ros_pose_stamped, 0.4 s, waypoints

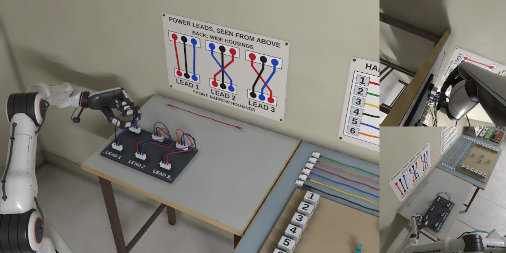R 630 305 839, 11 -95 -30, 99 11 2, 0, tips 24 56 155, 26 77 157, 10 64 89, -15 61 79, -31 59 72. Base. Camera -66 -1007 2030, 45 62 -64, 78 -62 -6
pose: {position: {x: 0.6299, y: 0.3051, z: 0.8391}, orientation: {x: 0.543, y: 0.596, z: -0.387, w: 0.447}}
gripper: {position: 0.0000}
thumb: {thumb_x: 0.0240, thumb_y: 0.0560, thumb_z: 0.1553}
index: {index_x: 0.0261, index_y: 0.0770, index_z: 0.1571}
middle: {middle_x: 0.0096, middle_y: 0.0640, middle_z: 0.0890}
ring: {ring_x: -0.0147, ring_y: 0.0608, ring_z: 0.0794}
little: {little_x: -0.0313, little_y: 0.0594, little_z: 0.0722}
base: {forward: 0.0000, left: 0.0000, turn_left: 0.000}

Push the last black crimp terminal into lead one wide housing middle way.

pose: {position: {x: 0.6288, y: 0.3046, z: 0.8359}, orientation: {x: 0.547, y: 0.591, z: -0.381, w: 0.455}}
thumb: {thumb_x: 0.0293, thumb_y: 0.0797, thumb_z: 0.1409}
index: {index_x: 0.0311, index_y: 0.0550, index_z: 0.1428}
middle: {middle_x: 0.0095, middle_y: 0.0640, middle_z: 0.0889}
ring: {ring_x: -0.0150, ring_y: 0.0611, ring_z: 0.0791}
little: {little_x: -0.0305, little_y: 0.0595, little_z: 0.0720}
